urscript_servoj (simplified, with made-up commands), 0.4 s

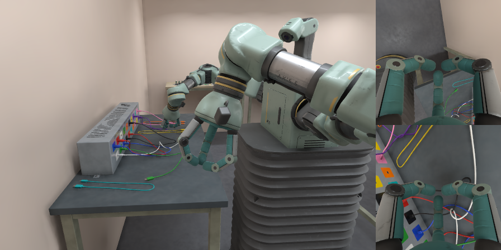R joints 109 49 -118 109 -150 116 90, 521 -393 102, 22 -53 -82, -30 76 -58, 13, tips 0 -15 133, 13 7 133, -12 7 133. L joints 132 73 -101 120 -129 124 21, 420 410 269, 36 13 -93, 87 32 38, 12, tips 0 14 132, 12 -7 132, -12 -7 133. Torso joints 278. Base. Camera 459 829 487, -4 -95 -30, -100 4 -2
right: servoj([1.8946, 0.8509, -2.0559, 1.9057, -2.6188, 2.0183, 1.5658])
right: rq_move(232)
right: set_thumb([0.000, -0.015, 0.133])
right: set_index([0.013, 0.007, 0.133])
right: set_middle([-0.012, 0.007, 0.133])
left: servoj([2.3032, 1.2809, -1.7673, 2.0897, -2.2519, 2.1668, 0.3662])
left: rq_move(233)
left: set_thumb([0.000, 0.014, 0.132])
left: set_index([0.012, -0.007, 0.132])
left: set_middle([-0.012, -0.007, 0.133])
set_torso([0.278])
set_base([0.000, 0.000, 0.0000])

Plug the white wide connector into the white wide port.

right: servoj([1.9016, 0.9721, -2.0914, 1.8855, -2.6079, 2.1435, 1.6726])
right: set_index([0.012, 0.007, 0.133])
left: rq_move(232)
left: set_thumb([0.000, 0.014, 0.133])
left: set_index([0.012, -0.007, 0.133])
set_base([0.000, 0.000, 0.0001])
